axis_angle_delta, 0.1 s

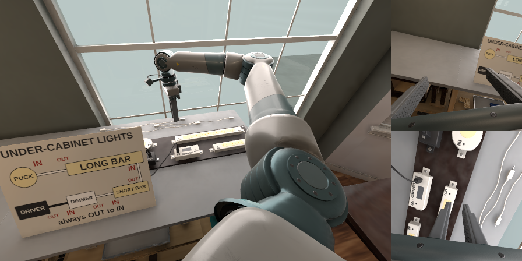R 565 -458 143, -10 2 -99, 87 -48 -10, 26. L 460 471 274, 76 -55 -35, -45 -83 32, 128. Base. Head -50 41. Camera 107 -65 571, 48 -58 -65, -77 -64 0

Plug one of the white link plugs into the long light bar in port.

right position: 2.3 -7.6 -2.9; rotation: -0.90 0.36 -0.24 21.2
left position: 0.0 0.0 0.0
base: 0.0 0.0 0.0
